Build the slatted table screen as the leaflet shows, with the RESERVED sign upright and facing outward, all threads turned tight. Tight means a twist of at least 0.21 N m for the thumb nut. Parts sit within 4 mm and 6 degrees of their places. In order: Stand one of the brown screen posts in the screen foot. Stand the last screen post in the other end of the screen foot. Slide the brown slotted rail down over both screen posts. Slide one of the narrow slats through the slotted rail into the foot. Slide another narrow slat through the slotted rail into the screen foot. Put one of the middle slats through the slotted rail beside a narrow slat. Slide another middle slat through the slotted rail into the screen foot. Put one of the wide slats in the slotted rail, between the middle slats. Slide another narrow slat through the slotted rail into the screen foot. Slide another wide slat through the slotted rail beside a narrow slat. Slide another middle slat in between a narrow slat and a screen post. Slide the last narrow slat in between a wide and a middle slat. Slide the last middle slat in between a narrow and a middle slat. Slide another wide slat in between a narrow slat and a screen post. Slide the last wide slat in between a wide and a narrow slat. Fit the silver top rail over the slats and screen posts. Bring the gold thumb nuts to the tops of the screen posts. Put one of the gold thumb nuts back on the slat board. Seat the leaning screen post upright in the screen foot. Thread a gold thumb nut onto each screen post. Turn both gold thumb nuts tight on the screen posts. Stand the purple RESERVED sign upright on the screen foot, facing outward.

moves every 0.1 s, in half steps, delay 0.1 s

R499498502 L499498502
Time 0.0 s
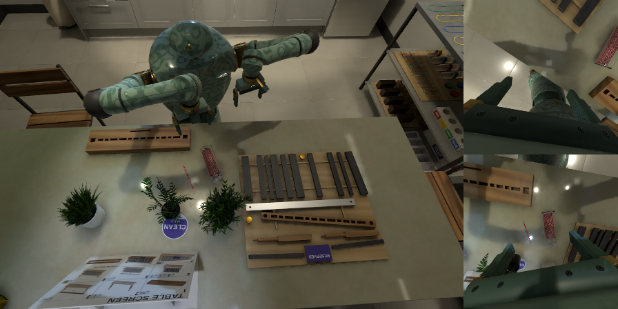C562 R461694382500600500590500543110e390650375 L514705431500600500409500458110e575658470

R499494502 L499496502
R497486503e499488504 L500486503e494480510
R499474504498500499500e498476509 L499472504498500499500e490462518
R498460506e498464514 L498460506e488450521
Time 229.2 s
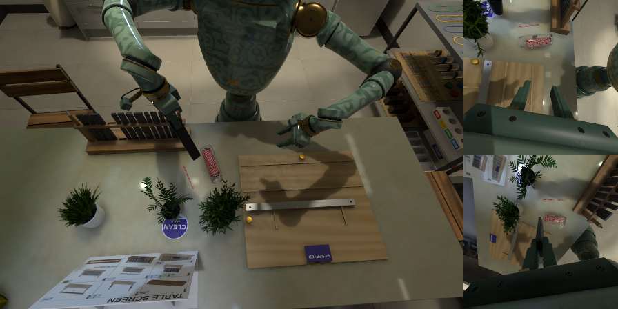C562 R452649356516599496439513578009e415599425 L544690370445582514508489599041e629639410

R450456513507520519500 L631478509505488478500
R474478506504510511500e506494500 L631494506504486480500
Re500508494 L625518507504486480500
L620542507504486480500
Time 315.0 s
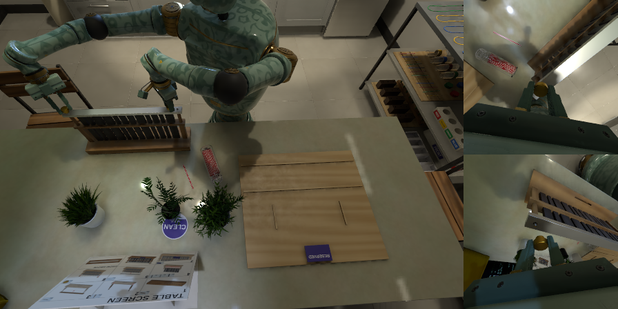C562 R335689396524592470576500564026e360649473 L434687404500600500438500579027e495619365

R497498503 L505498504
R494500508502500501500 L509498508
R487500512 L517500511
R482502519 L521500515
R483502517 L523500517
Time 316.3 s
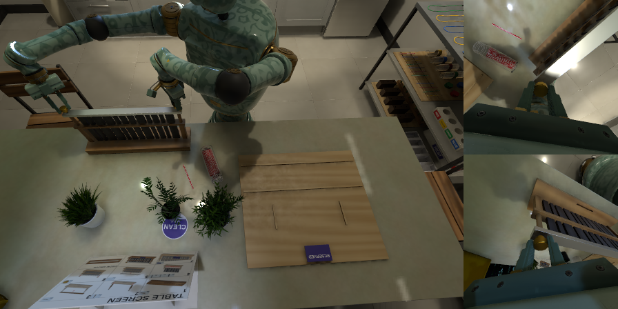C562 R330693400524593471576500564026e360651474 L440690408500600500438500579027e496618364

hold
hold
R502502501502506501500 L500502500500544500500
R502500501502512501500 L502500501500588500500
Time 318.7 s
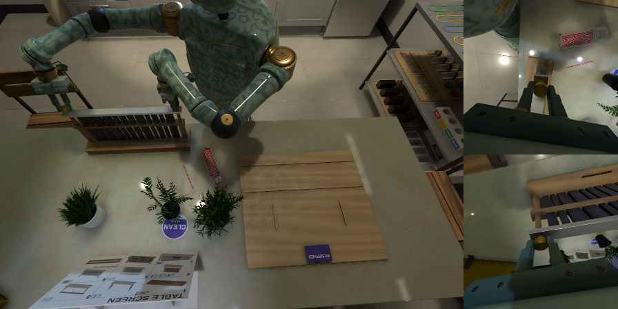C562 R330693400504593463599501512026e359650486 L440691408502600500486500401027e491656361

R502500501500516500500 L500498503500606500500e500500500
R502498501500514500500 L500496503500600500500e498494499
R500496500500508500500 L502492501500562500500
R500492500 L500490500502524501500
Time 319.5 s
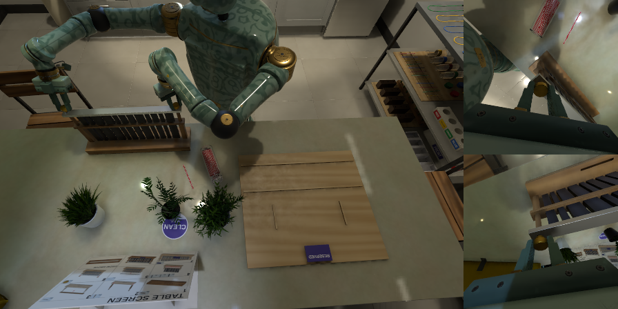C562 R330692400499593463600501501026e359650487 L440690408501600500421500439027e491656361

R502492501 L500492500
R504488501503500500500 L497488500
R512486502513500500500e500482479 L490484499
R520488501525500498500e503474463 L480484499
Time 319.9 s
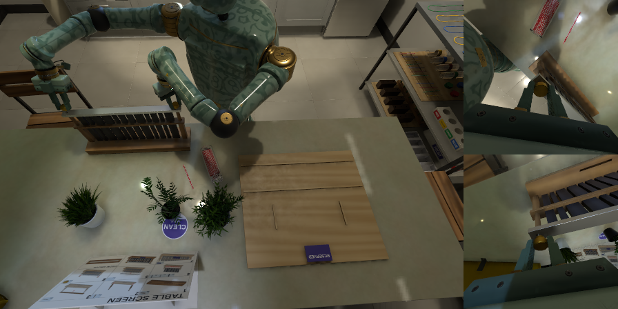C562 R331691401499594465600501501026e359650487 L439689408501600500421501439027e490655361

R530492499540500500500 L473488495500500503500
R535498498547500500500 L467494493
R528502500541498501500 L472500492
R514508502527498499500 L474504494
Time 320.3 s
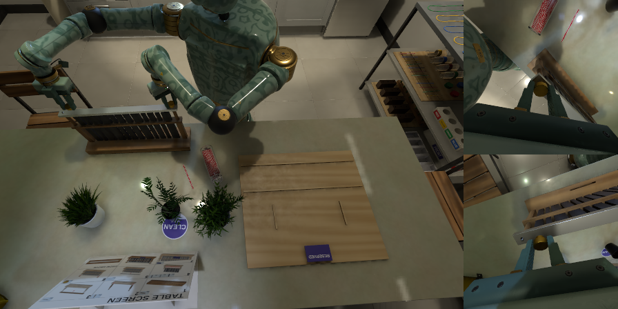C562 R337689400499600491600501501026e360644475 L435687408502600501421502439027e488654364

R502514501514500499500 L477512496
R497520500 L480518496
R496522499 L483522496
R493520499 L483526496
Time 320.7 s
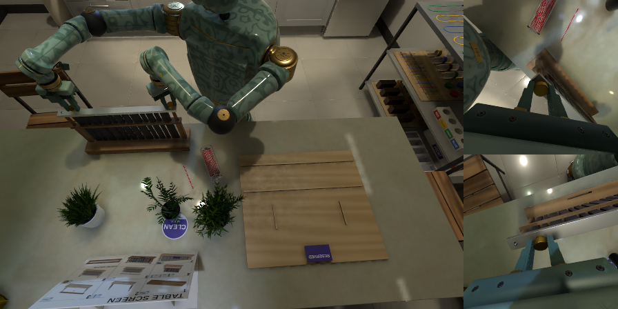C562 R339692401499600501600501502026e361643469 L434688408503600501421502439027e487655364

R493518499 L483528496
R493518499 L481528494
R493512499 L482526493
R493512499
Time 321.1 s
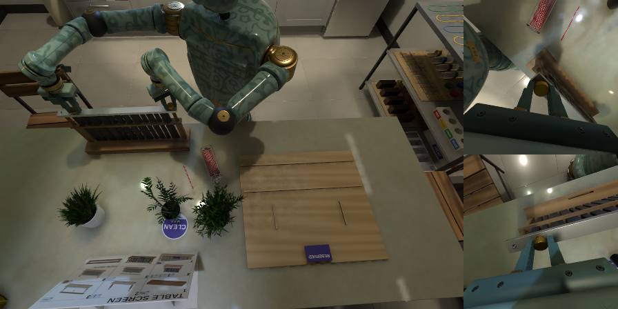C562 R339694401499600500600501502026e361644469 L434690408502600501421502439027e487657365

L484522494
L484520494
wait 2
R493504499 L484510494
R493496499500498500500 L484502494499498504500
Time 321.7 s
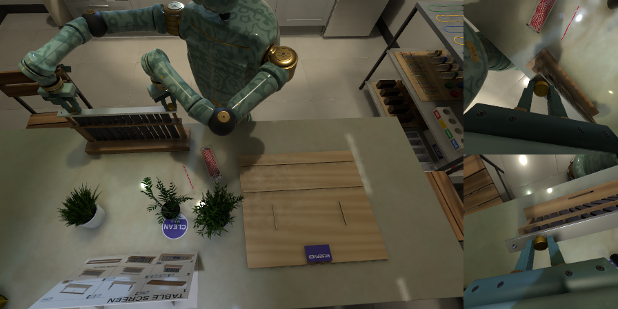C562 R339694401499600500600501502026e361644469 L434691408502600501421502439027e487658365

R494482500500490500500 L484486494499492504500
R495470503500478500500 L484470494499482504500
R495472506500454500500 L488466498497460503500
R495482509500430500500 L493472499497436503500
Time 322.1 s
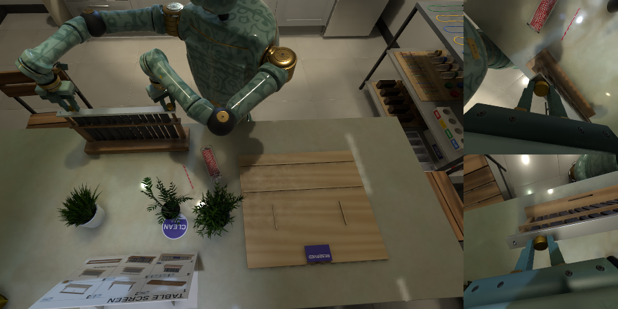C562 R338691401499600501600501509026e361643469 L433689407502600501425502434027e487655364

R497492510500414500500 L496478499499416504500
R495498509500406500500 L497484497500406503500
R494502508500404503500 L497496497502404501500
R494500508500404503500 L500498497499400502500
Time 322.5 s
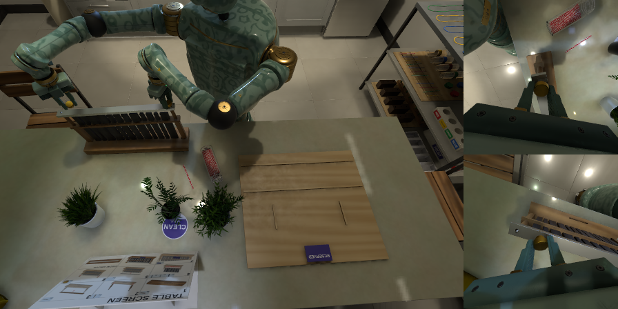C562 R337688402500600500577500564026e361645470 L433686407501600500471500404027e488645363

R495496509500404503500 L501498498499400502500
R495498512502402501500 L501496498500400503500
R494498510500402500500 L500496497500402503500
R495498509499402502500 L500496497499402502500
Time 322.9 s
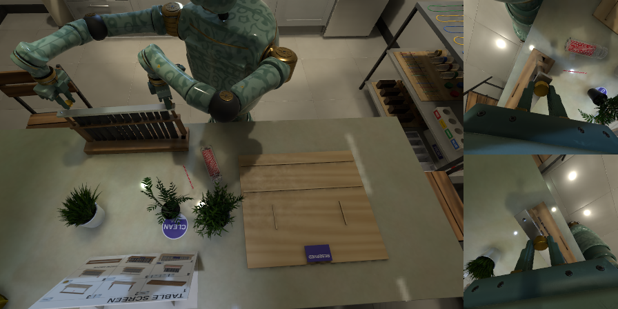C562 R336688404500600501516499599026e360648470 L433686406501600500542500409027e490635362

R495498509499402502500 L500496500500400500500
R497498510500406503500 L500496500502400501500
R496498507502414501500 L500496500500400503500
R498502506502428501500 L500496497500400503500
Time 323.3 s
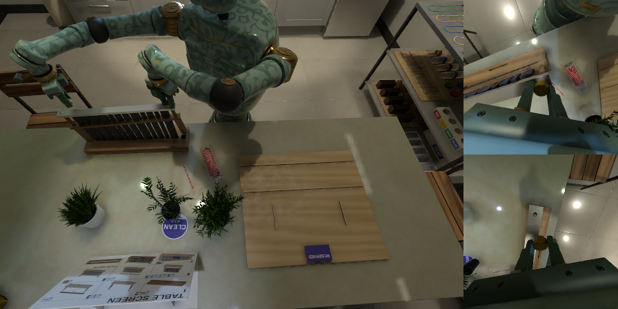C562 R335687406499600500447500585026e360652471 L433686406501600500591499459027e492625364

R497504503500454500500 L498496499500402503500
R499506502500478500500 L498498499500402503500
R499504502500492500500 L498498499499402502500
L500498497499400502500
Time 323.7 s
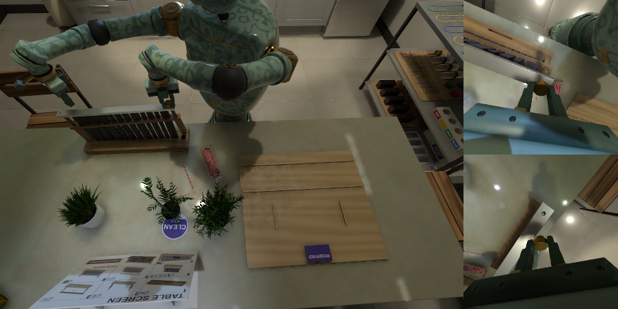C562 R335688406500600501420499560026e361654470 L434685405501600500596499529027e493615368

R499502502 L500498497500398503500
L498498496500400503500
R500500500 L497498497500402503500
L497500497500402500500e501470527
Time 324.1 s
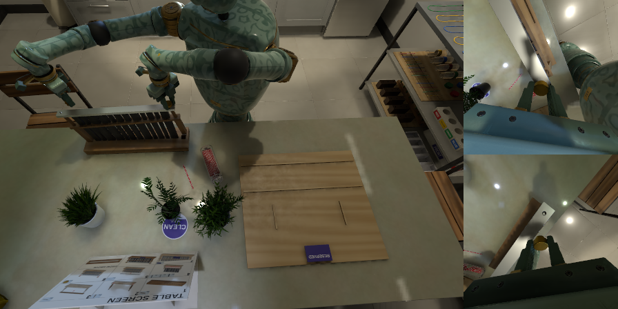C562 R335689407499600501420499559026e361654471 L434685405500600500552500585027e495607373

L501500498500402500500e501488511
L504498498500404500500e502496501
R503498500500498500500 L504498498500408500500e503498500
L504500498500418500500e503498500
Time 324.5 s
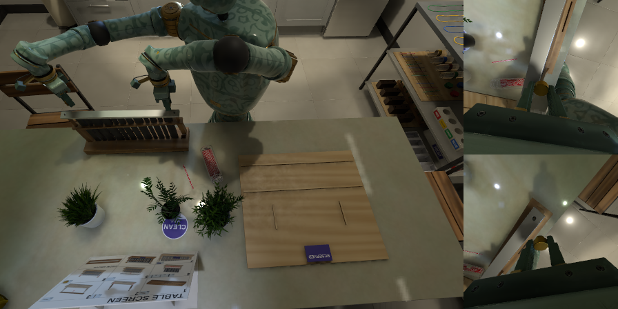C562 R334689407500600501420499560026e361654471 L434685404500600500483500598027e495603377

L503502500500440500500e501504496
L502500501500464500500e499508492
L502502501500482500500
hold
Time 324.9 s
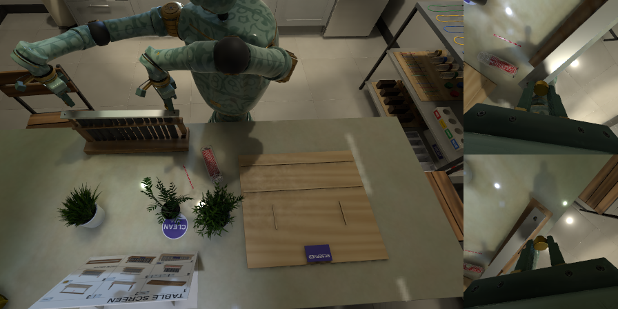C562 R334689407500600501419499559026e361654471 L434686404501600500441500580027e495603376

hold
L502500501
hold
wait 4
R498498499 L503498503
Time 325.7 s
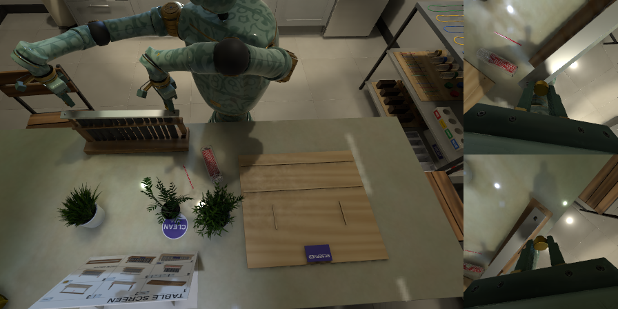C562 R334689407500600501419499559026e361654471 L434686404500600500439500579027e495604376

R495498493 L506500508
R492498485 L513500516
R487500478 L517502520
R484500476499500502500 L519502521
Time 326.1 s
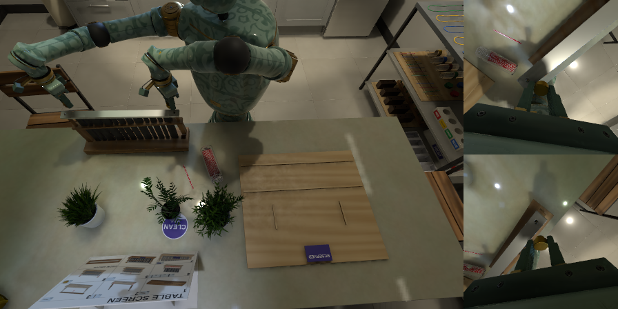C562 R333689405500600501419500559026e361654468 L435686406500600500439500579027e495603376

R482498475 L517502520
R485498477 L512502513
R490498481 L506504508
R493502489 L503508503
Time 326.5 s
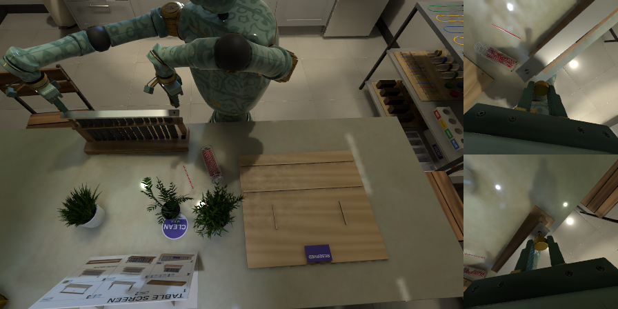C562 R330689399500600500419500559026e363654460 L439687409500600500439500579027e496601377

R497506495 L502512501
R500510500 L502512501499500502500
R502512501 L502512501
R502510501
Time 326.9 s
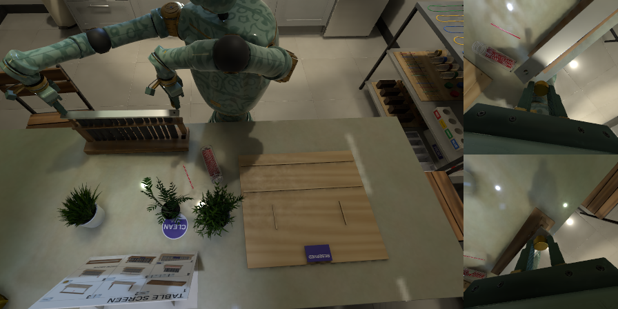C562 R329691398499600500419499559026e364654458 L439690410500600500439500579027e495602377

R500508500498500499500
hold
R502502501
L500500500
hold
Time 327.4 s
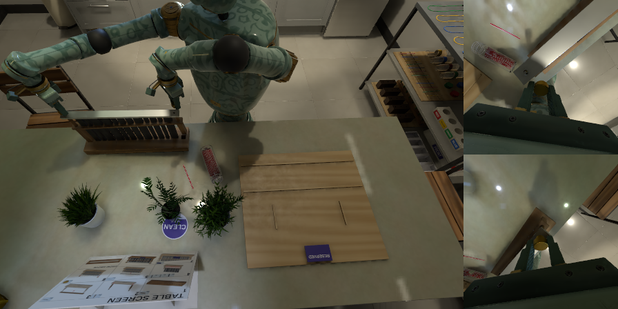C562 R329692398500600500419500559026e364655459 L439690410500600500438500579027e495603377

hold
hold
R502500501500546500500 L502500501500540500500
R499500502501592498500 L500500500500582500500
R499500502500608497500 L500500500500598500500
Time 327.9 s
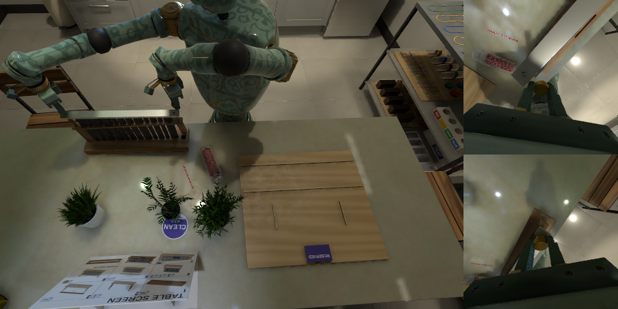C562 R329692398500600500434500575026e364655459 L439691410500600500455500589027e494604375

R500500500500610497500 L500500500500600500500
R502500501500608500500 L500500500498598499500
R502500501501610498500 L500500500498600499500
R500500503500610497500 L500500500500600500500
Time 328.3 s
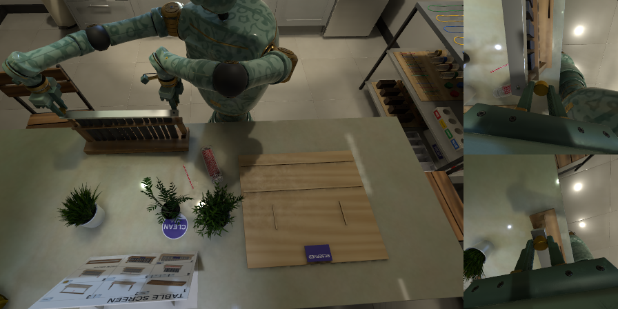C562 R329692398499600500510500600026e363652460 L439691410500600500528500596027e494614368

R500500500500610497500 L500500500500598500500
R500498500500610497500 L500500500500598500500
R502498501500610497500e498480509 L500500500500600500500
R500498503500608500500 L500500500500600500500
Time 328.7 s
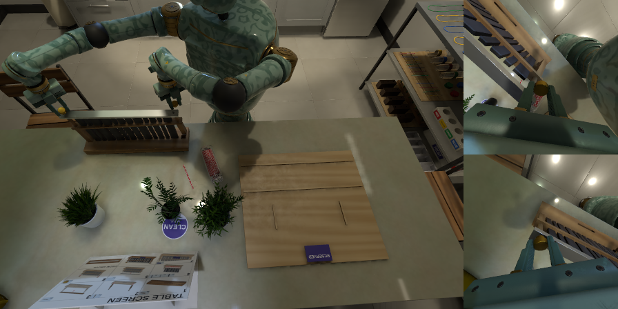C562 R329693398500600500579500561026e363650461 L439691409500600500585500552027e494625363

R500498503501610498500 L502500501497600500500
R502500501500610497500 L502500501497600500500
R503500500500610497500 L500500503500600500500
R503500500498610499500 L500500503500600500500
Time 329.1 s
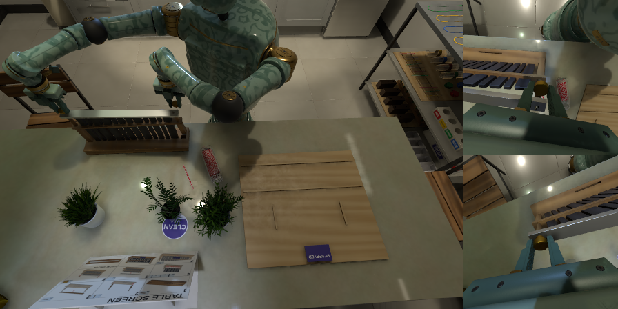C562 R329693398500600500600500494026e363646462 L439691409500600500599500489027e493634361

R503500500498610499500 L500500500500600500500e494552498
R502500501500610497500 L500498500498600499500
R502500501500612497500 L502500501498600499500
R501500498500610497500 L502500501500600500500
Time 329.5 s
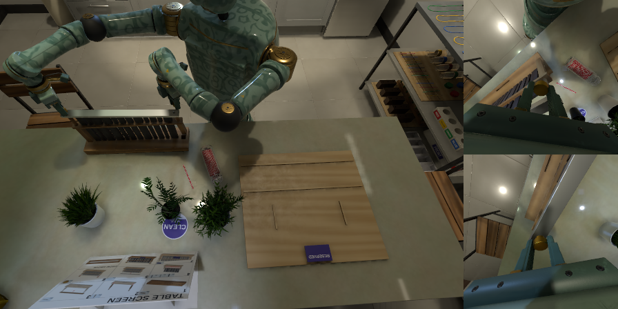C562 R329693398500600500556500417026e363644463 L439691409500600500559500419027e492645360

R501500498500610497500 L502500501500600500500e496550505
R503500500500610497500 L500500500500598500500
R502500501498608499500 L500500500500598500500
R500498500498608499500 L500498503500598500500e495524506
